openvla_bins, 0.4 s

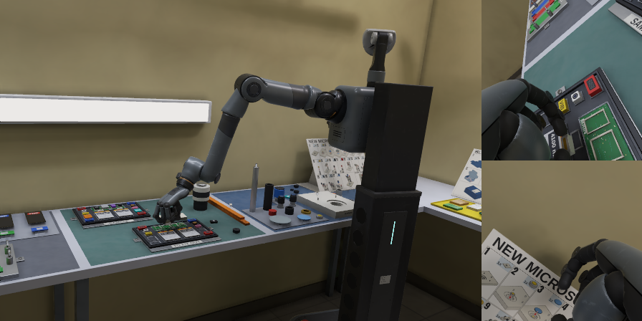R 514 -163 2201, -7 98 20, -53 -21 82, 16, tips 17 24 108, 26 69 109, 6 44 75, -13 40 67. L -260 225 1463, -2 99 13, 72 -7 69, 6, tips 17 -29 108, 25 -59 109, 6 -45 64, -14 -42 57. Base. Camera 588, 8 -97 -21

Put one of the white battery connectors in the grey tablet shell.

128 128 128 128 128 128 42 128 128 128 128 128 128 128 128 128 128 128 128 118 143 123 127 131 130 0 128 128 128 128 128 128 128 128 128 128 128 128 128 128 128
